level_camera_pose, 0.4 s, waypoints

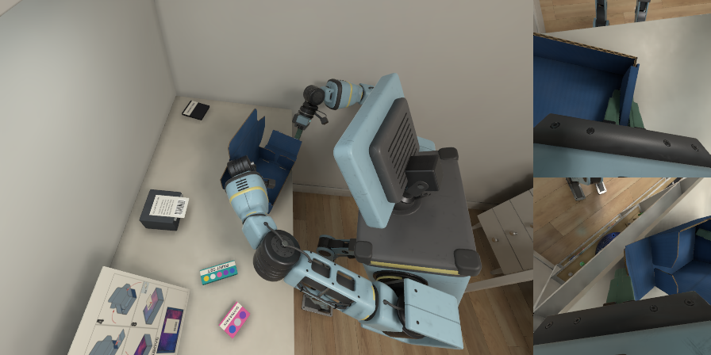R 219 808 726, -21 86 -47, -37 -51 -78, 0. L 66 841 415, 37 91 -18, -43 0 -90, 9. Base. Camera 863, 9 83 54, 99 -11 0
R555702431479586453463449422000 L516710354537591482457500410009 B500500500

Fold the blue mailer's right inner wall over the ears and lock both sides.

R551701423475573437466432435053 L517713353542588480457500410008
